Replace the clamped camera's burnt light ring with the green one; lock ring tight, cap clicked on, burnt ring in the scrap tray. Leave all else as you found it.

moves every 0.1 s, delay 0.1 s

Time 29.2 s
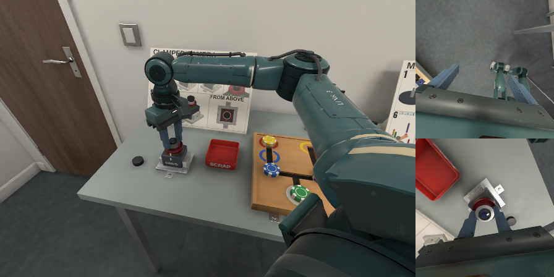C538 R474587355500600500442500418038e548534344 L375554237499600500579500561110e391506163 E463538

hold
R500500500500500500500
R500500500500500500510
R500500500500500500509
hold
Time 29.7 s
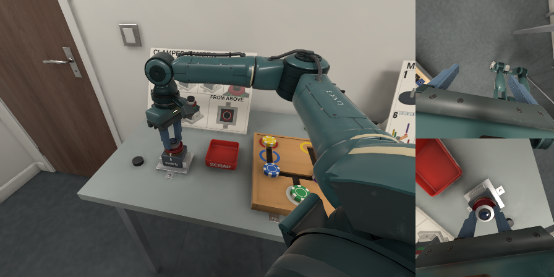C538 R474587355500600500446500416041e548534344 L375555237499600500579500561110e391506163 E463538

hold
R500500500500501500500
R500500500500508500500
R500500500500517500500
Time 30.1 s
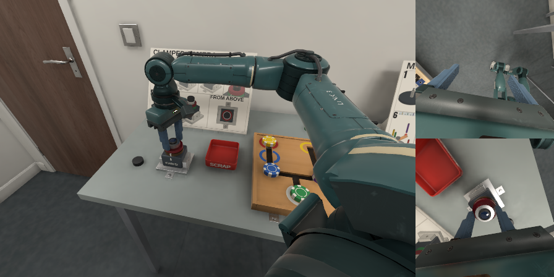C538 R474587355500600500445500416047e548534344 L375555237499600500579500561110e391506163 E463538

R500500500500532500500
R500500500500544500500
R500500500500550500500e499497500
R500500500500551500500
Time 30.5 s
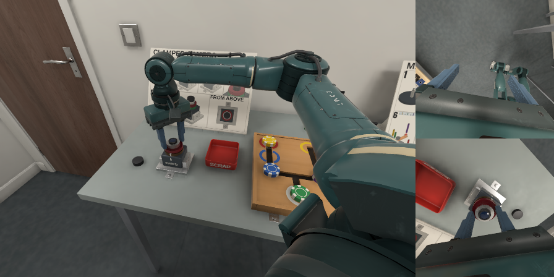C538 R474587355500600500419500441047e548534344 L375555237499600500579500561110e391506163 E463538

R500500500500550500500
R500501500500550500500e500496499
R500500500500551500500
R500499500500551499500
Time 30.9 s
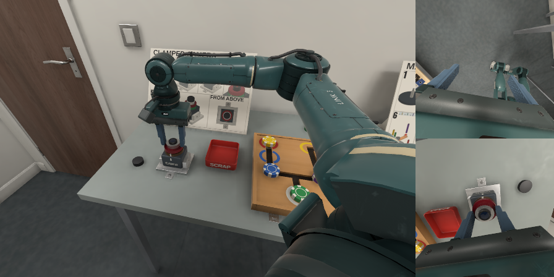C538 R474587355499600500403500524047e548532344 L375554236499600500579500561110e391506163 E463538

R500499500500551499500
R500500500501550500500e500497500
R500500500501551500500
R500500500500551500500
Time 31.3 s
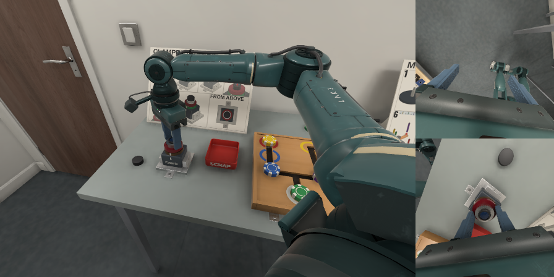C538 R474586355500600500448500585047e548532344 L375554237499600500579500561110e391506163 E463538

R500501500500551500500e501496499
R500500500500551500500
R500499500500551500500
R500500500500551500500
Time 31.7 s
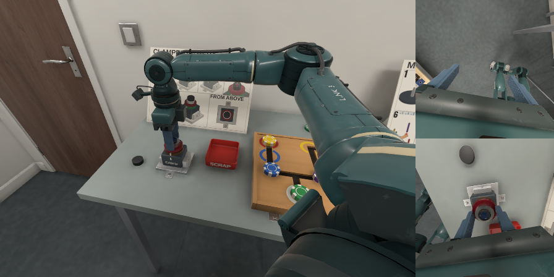C538 R474586355500600500522500598047e548530344 L375554237499600500579500561110e391506163 E463538

R500500500500551500500e499497500
R500500500500551500500
R500500500501551500500
R500500500501551500500e501495499
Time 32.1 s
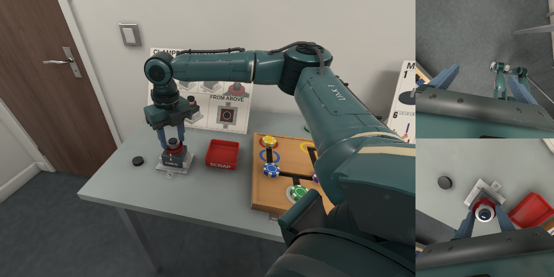C538 R474587355500600500584500554047e548530344 L375554237499600500579500561110e391506163 E463538

R500500500500551501500
R500500500500550501500
R500500500500551500500e500496499
R500500500500547500500
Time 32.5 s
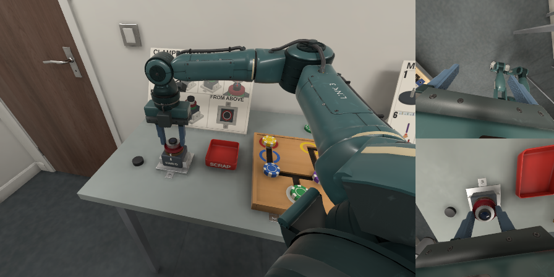C538 R474587355500600500598500479047e548529344 L375554237499600500579500561110e391506163 E463538

R500500500500530500500
R500500500500510500500
hold
R500500500500500500479
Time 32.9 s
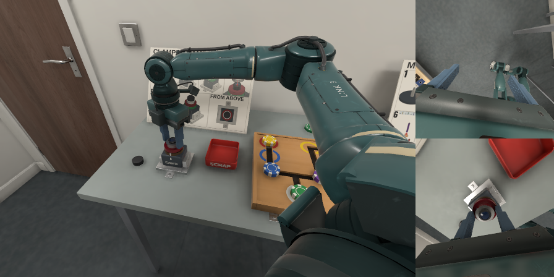C538 R474586355500600500579500438047e548527343 L375554237499600500579500561110e391506163 E463538

hold
hold
hold
R500500500500499500500
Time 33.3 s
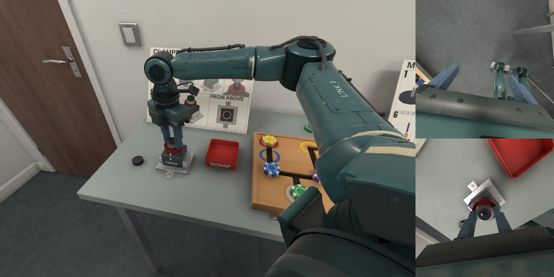C538 R474586355500600500579500438039e548527343 L375554237499600500579500561110e391506163 E463538

R500499500500492500500
R500499500500483500500
R500499500500468500500
R500499500500455500500e500499500
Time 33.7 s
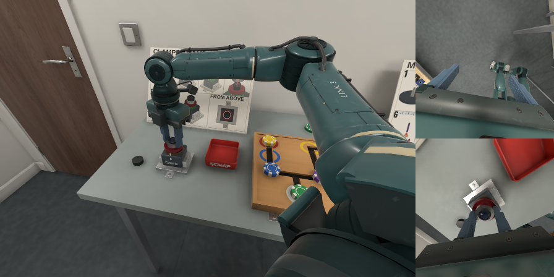C538 R474586355500600500586500448039e548528343 L375554237499600500579500561110e391506163 E463538

R500499500500450500500
R500499500500449500500
R500499500500449500500
R500499500500449500500
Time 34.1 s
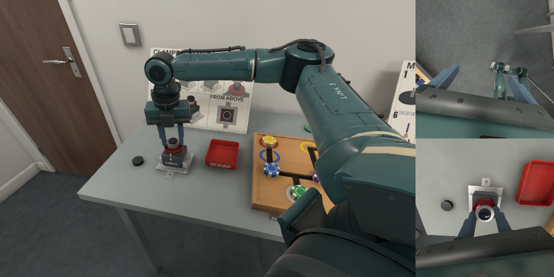C538 R474587355500600500598500518039e548529344 L375554237499600500579500561110e391506163 E463538

R500499500500449500500e499499500
R500499500500448500500
R500499500500449500500
R500499500500450500500
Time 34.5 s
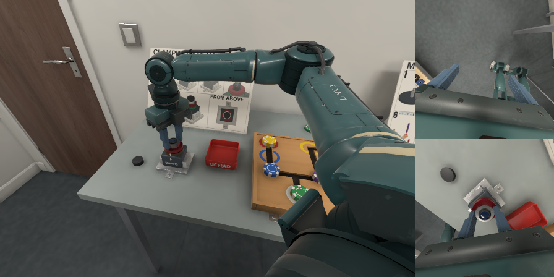C538 R474587355500600500557500582039e548530344 L375554237499600500579500561110e391506163 E463538

R499499500500449499500e499500500
R499499500500448499500
R499499500500449500500
R500499500499449500500
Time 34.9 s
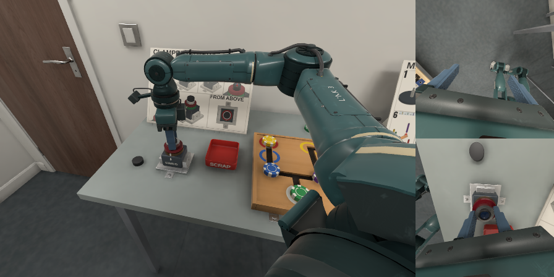C538 R474587355500600500483500599039e548531344 L375554237499600500579500561110e391506163 E463538

R500499500499449500500e500500500
R500499500499449500500
R499499500500449500500
R499499500500450500500
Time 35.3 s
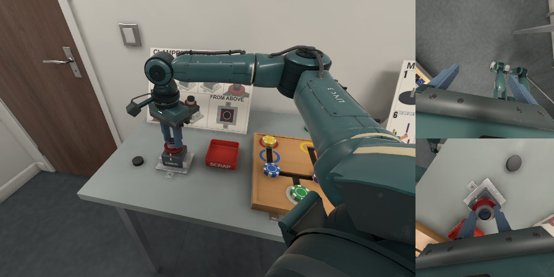C538 R474587355500600500419500558039e548532344 L375554237499600500579500561110e391506163 E463538

R499500500500450500500e499500500
R500500500500449500500
R500500500500449500500
R500500500500449500500e500499500
